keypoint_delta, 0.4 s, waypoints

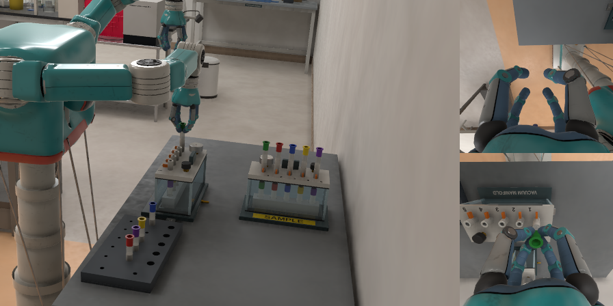R -91 539 1591, -4 100 1, 80 3 60, 8, tips 0 -12 123, 12 0 123, 0 9 122, -9 0 122. L -167 386 1989, -1 100 0, 59 0 -81, 36, tips 0 25 123, 25 0 123, 0 -25 123, -25 0 123. Base. Camera 1555, 3 36 93, 100 -8 0

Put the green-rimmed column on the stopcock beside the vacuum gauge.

R500498500497501497504501502t500497500i503500500m500503500r497500500 L500500500497500503503500496t500500500i500500500m500500500r500500500 B500500500
